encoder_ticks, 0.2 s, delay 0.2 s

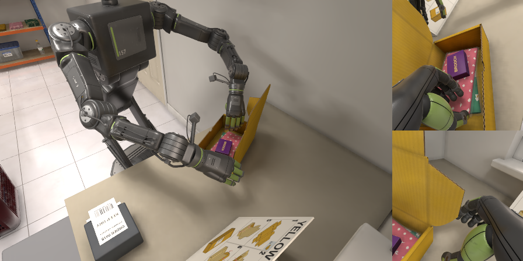R joints 58 19 -33 47 71 -56 -7, 691 -144 916, -3 49 -87, 96 26 11, 63, tips 15 8 125, 21 85 125, 4 86 125, -12 84 121, -28 86 109. L joints 68 33 -77 78 83 -53 -14, 558 93 872, -7 0 -100, -57 82 4, 25, tips 15 -27 124, 21 -67 125, 4 -67 125, -13 -68 122, -28 -70 109. Torso joints 440. Base. Camera 872 -531 1460, -46 58 -67, 79 62 0
2711,2266,1668,2583,2856,1410,1974,63,15,8,125,21,85,125,4,86,125,-12,84,121,-28,86,109,2818,2424,1167,2937,2996,1447,1884,25,15,-27,124,21,-67,125,4,-67,125,-13,-68,122,-28,-70,109,440,0,0,2048

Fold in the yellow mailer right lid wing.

2702,2249,1667,2587,2851,1421,1986,49,15,18,124,21,78,126,4,81,125,-12,80,121,-28,82,109,2781,2399,1143,2883,2996,1502,1845,25,15,-27,124,21,-67,125,4,-66,125,-13,-68,122,-28,-70,109,441,0,0,2048
